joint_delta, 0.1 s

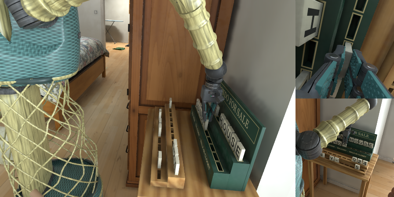R joints 113 32 27 90 121 40 -47, 810 -304 141, 4 6 -100, -98 18 -3, 12. Torso joints 772. Base. Camera 405 -1099 581, 13 91 -40, 99 -12 6

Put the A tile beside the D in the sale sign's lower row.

R500479486496496500516497 B500500500
